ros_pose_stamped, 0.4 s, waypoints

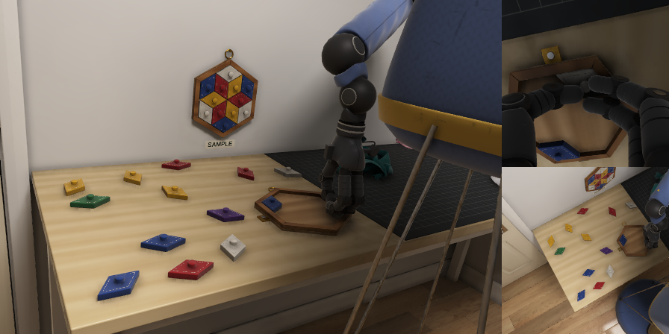R 382 -201 821, 0 0 -100, -87 50 0, 2, tips 0 -14 158, 15 13 161, -15 8 159. Base. Camera -49 601 1216, 62 -71 -34, -72 -69 12
pose: {position: {x: 0.3822, y: -0.2006, z: 0.8210}, orientation: {x: -0.501, y: 0.865, z: 0.001, w: 0.002}}
gripper: {position: 0.0019}
thumb: {thumb_x: 0.0000, thumb_y: -0.0143, thumb_z: 0.1581}
index: {index_x: 0.0152, index_y: 0.0128, index_z: 0.1606}
middle: {middle_x: -0.0152, middle_y: 0.0076, middle_z: 0.1587}
base: {forward: 0.0000, left: 0.0000, turn_left: 0.000}

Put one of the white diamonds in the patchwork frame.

pose: {position: {x: 0.3820, y: -0.2009, z: 0.8188}, orientation: {x: -0.501, y: 0.865, z: 0.001, w: 0.003}}
gripper: {position: 0.0076}
thumb: {thumb_x: 0.0000, thumb_y: -0.0177, thumb_z: 0.1583}
index: {index_x: 0.0152, index_y: 0.0158, index_z: 0.1604}
middle: {middle_x: -0.0152, middle_y: 0.0106, middle_z: 0.1587}
base: {forward: 0.0000, left: -0.0001, turn_left: -0.001}
